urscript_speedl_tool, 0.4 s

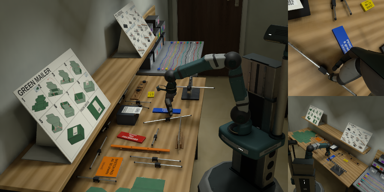R 98 987 1686, 10 80 -59, -12 60 79, 4, tips 15 33 124, 16 60 126, 6 44 74. Base. Camera 1025, -3 45 89, 100 7 0

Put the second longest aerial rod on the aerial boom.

speedl(in_tool([-0.002, -0.001, 0.037, 0.00, -0.03, -0.04]), a=5)
rq_move(246)
set_thumb([0.000, 0.000, 0.000])
set_index([0.000, 0.000, 0.000])
set_middle([0.000, 0.000, 0.000])
set_base([0.000, 0.000, 0.000])
